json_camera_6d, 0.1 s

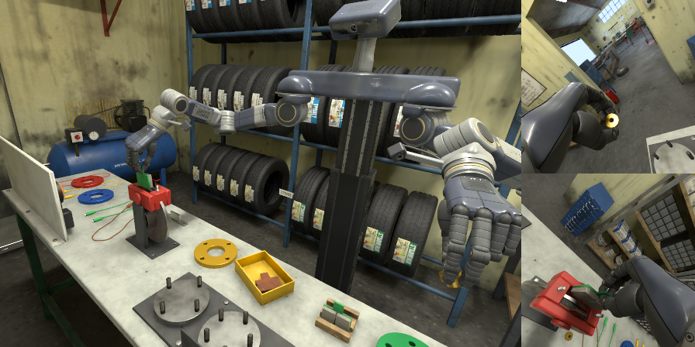R -378 -16 852, -24 85 46, -59 25 -76, 0, tips 15 40 124, 24 54 125, 6 54 125, -10 42 56, -22 42 51. L 250 128 348, -23 97 -8, 35 16 92, 19, tips 15 -30 124, 23 -64 125, 6 -63 125, -10 -43 56, -22 -42 51. Base. Camera 1379, 5 -94 -34
{"right": {"position": [-0.378, -0.016, 0.852], "rotation": [0.768, 0.459, -0.447, -0.594, 0.250, -0.765], "gripper": 0.000, "thumb": [0.015, 0.040, 0.124], "index": [0.024, 0.054, 0.125], "middle": [0.006, 0.054, 0.125], "ring": [-0.010, 0.042, 0.056], "little": [-0.022, 0.042, 0.051]}, "left": {"position": [0.250, 0.128, 0.348], "rotation": [-0.909, -0.181, 0.375, 0.350, 0.157, 0.924], "gripper": 0.019, "thumb": [0.015, -0.030, 0.124], "index": [0.023, -0.064, 0.125], "middle": [0.006, -0.063, 0.125], "ring": [-0.010, -0.043, 0.056], "little": [-0.022, -0.042, 0.051]}, "base": [0.000, 0.000, 0.000]}

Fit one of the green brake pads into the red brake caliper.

{"right": {"position": [-0.382, -0.010, 0.853], "rotation": [0.772, 0.452, -0.448, -0.591, 0.248, -0.768], "gripper": 0.000, "thumb": [0.017, 0.054, 0.119], "index": [0.022, 0.047, 0.122], "middle": [0.005, 0.048, 0.122], "ring": [-0.011, 0.042, 0.056], "little": [-0.021, 0.041, 0.052]}, "left": {"position": [0.250, 0.128, 0.348], "rotation": [-0.909, -0.182, 0.375, 0.349, 0.157, 0.924], "gripper": 0.004, "thumb": [0.017, -0.044, 0.120], "index": [0.022, -0.055, 0.123], "middle": [0.006, -0.058, 0.123], "ring": [-0.010, -0.043, 0.056], "little": [-0.021, -0.042, 0.051]}, "base": [0.000, 0.000, 0.000]}
